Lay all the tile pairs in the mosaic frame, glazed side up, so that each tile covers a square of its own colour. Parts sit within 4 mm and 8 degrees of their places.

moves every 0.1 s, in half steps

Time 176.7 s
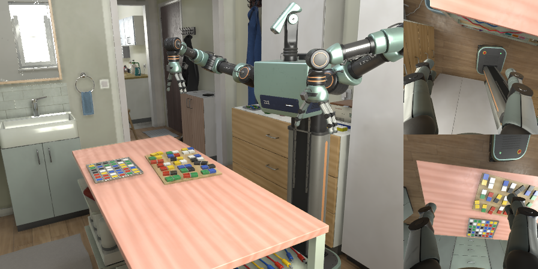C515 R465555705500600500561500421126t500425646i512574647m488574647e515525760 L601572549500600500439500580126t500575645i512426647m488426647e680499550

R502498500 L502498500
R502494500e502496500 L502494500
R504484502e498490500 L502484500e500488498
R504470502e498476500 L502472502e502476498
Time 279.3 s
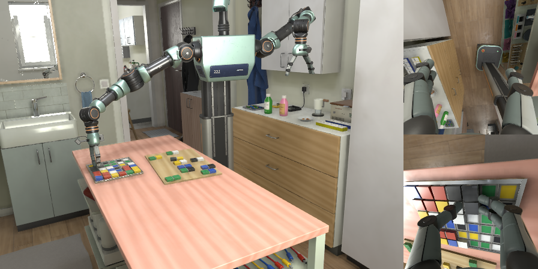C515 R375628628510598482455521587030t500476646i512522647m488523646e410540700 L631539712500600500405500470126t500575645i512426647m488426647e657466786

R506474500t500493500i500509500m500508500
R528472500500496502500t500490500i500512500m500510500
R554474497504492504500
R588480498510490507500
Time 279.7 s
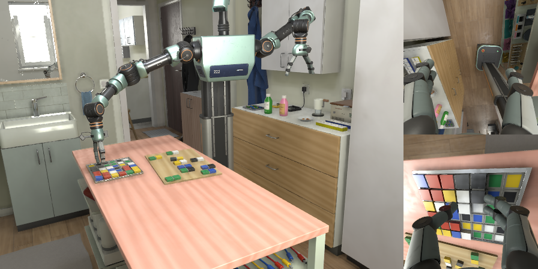C515 R382623627508598484452518586049t500466646i512533647m488532646e406532703 L631539712500600500405500470126t500575645i512426647m488426647e657465786

R612488497515488509500i500502499
R628494500521486511500m500501500
R630496502519484511500
R626498506514486507500
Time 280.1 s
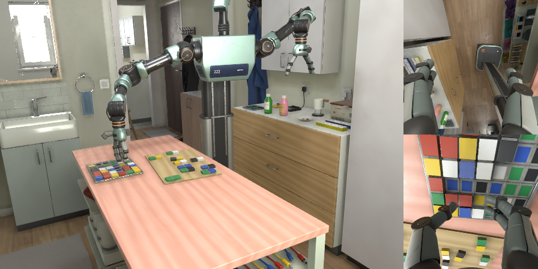C515 R408622628501600497442503582051t500465646i512534646m488533646e406534704 L631539712500600500405500470126t500575645i512426647m488426647e656465786

R623500512508486504500
R623502518504486502500
R619504524502486500500
R599504522500488498500
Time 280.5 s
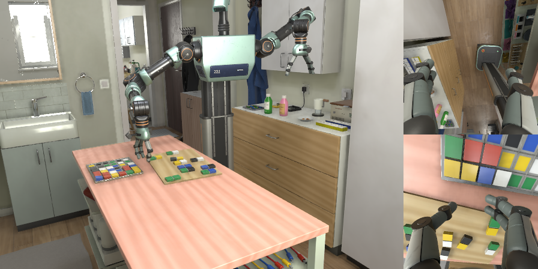C515 R433623631499600500435500576051t500465646i512534646m488534646e411546705 L631539712500600500405500470126t500575645i512426647m488426647e657466786

R577504519500490498500
R545504511
R518502505
hold
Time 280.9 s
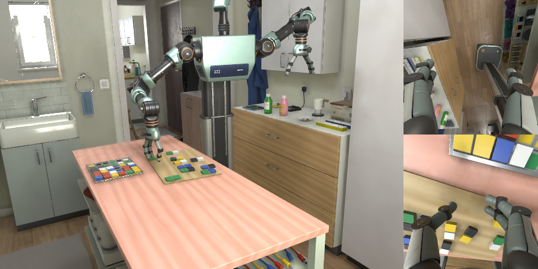C515 R442624633500600500432500573051t500465646i512534646m488534646e415553707 L631539712500600500405500470126t500575645i512426647m488426647e657466786

R500500502
hold
hold
B500501499
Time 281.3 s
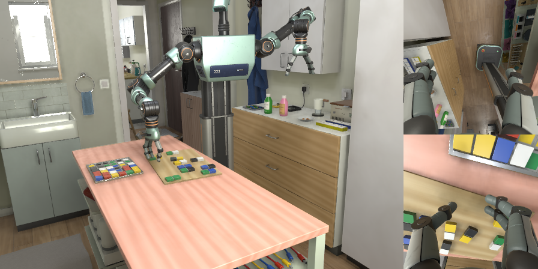C515 R442624633500600500432500573051t500465646i512534646m488534646e415553707 L631539712500600500405500470126t500575645i512426647m488426647e657466786

B502507490
B506519473
B510532454
B513542441
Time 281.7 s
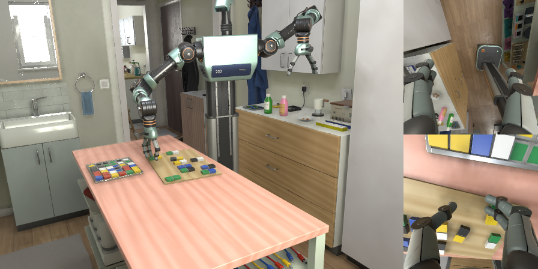C515 R438625642501600500439500579051t500465646i512534646m488534646e419553715 L634538703501600500402501479126t500575645i512426647m488426647e665466777

B514544438
B514542442
B511534452
B506521469
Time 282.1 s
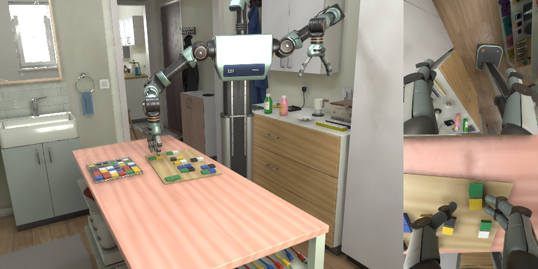C515 R441623657500600500452500588051t500465646i512534646m488534646e431553734 L644540686500600500400500494126t500575645i512426647m488426647e684465753

B502507488
hold
hold
hold
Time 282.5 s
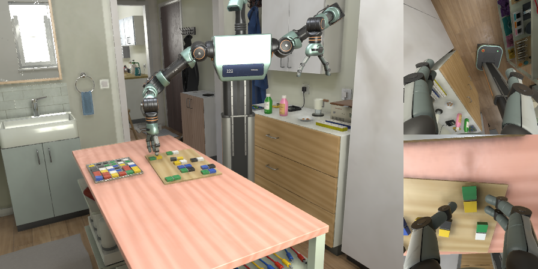C515 R438624658500600500453500588051t500465646i512534646m488534646e432553736 L641538686501600500400501495126t500575645i512426647m488426647e686465750

hold
hold
hold
hold
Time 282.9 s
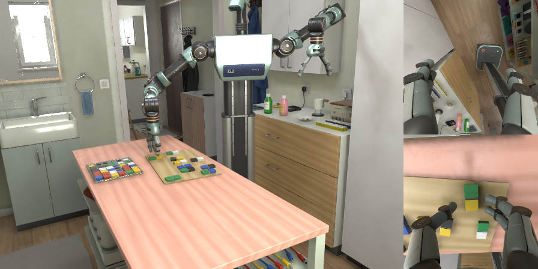C515 R439624657500600500453500588051t500465646i512534646m488534646e432553736 L643539685500600500400500495126t500575645i512426647m488426647e686465750

hold
hold
R500504502t500502500i500499500m500499500
R500512502t500505500i500495500m500495500
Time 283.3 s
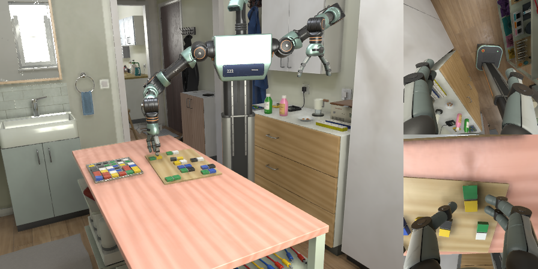C515 R439625658500600500453500588050t500466646i512534646m488533646e432553736 L642539686500600500400500495126t500575645i512426647m488426647e686466750

R500520502t500505500
R500524502t500506500i500495500m500495500
R500522502t500506500i500495500m500495500
R500514502t500506500i500495500m500495500
